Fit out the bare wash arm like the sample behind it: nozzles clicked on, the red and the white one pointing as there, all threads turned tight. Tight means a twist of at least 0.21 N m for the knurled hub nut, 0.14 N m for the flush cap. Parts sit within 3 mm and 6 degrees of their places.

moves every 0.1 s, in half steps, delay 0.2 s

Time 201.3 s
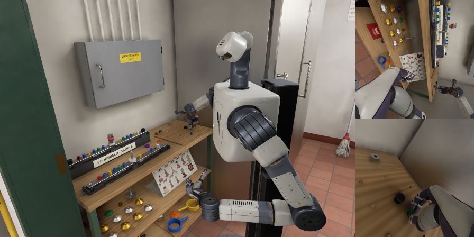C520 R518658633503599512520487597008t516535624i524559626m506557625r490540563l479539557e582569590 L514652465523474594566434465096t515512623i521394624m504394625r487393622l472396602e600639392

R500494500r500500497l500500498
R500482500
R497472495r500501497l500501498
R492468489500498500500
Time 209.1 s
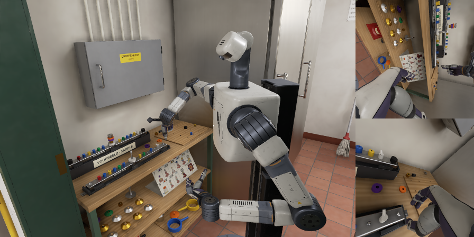C520 R476643566499599512495488599032t516523624i524571625m506571625r490540566l479539559e527571594 L514652465523474594566434465096t515512623i521394624m504394625r487393622l472396602e600639392

R566506569500540500500
R565508568502540499500
R563510569502540499500
R563512569500540500500e567498499
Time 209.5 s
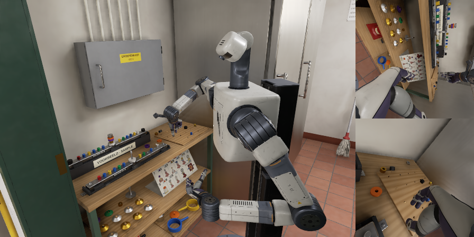C520 R491644582503599512527488595032t516523624i524571625m506571625r490540566l479539559e543570597 L514652465523474594566434465096t515512623i521394624m504394625r487393622l472396602e600639392

R565514568500540500500e568500496
R567516569500540500500e562500493
R565518568500538500500e554496492
R561520565500536500500e545496492
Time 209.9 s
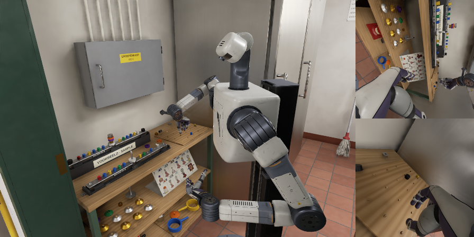C520 R503647595506599510550488586032t516523624i524571625m506571625r490540566l479539559e556569597 L514652465523474594566434465096t515512623i521394624m504394625r487393622l472396602e600640392

R553518558502534499500e539498493
R541514544502526499500
R527510531500518500500
R516506517
